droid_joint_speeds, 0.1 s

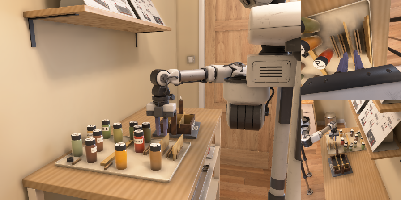R joints 90 102 -78 133 -73 90 -45, 552 -122 95, -1 0 -100, -100 1 1, 18. Torso joints 624. Base. Camera 249 817 422, 34 -92 -19, -94 -34 -4

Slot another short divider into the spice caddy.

[0.03, -0.11, -0.24, 0.03, -0.24, -0.10, -0.04, 0.84, 0.001, 0.000, 0.000, 0.00]
